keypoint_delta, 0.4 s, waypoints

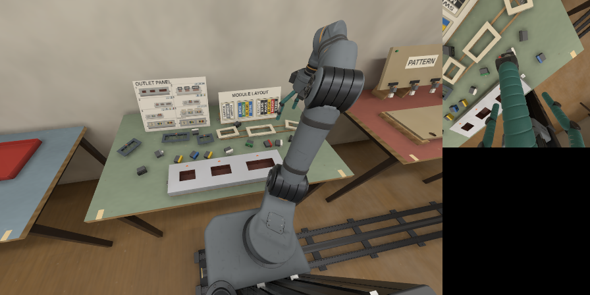R 324 439 527, 0 100 0, 99 0 17, 128. Base. Camera 687, 0 78 63, 100 0 0

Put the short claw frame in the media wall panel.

R480500503
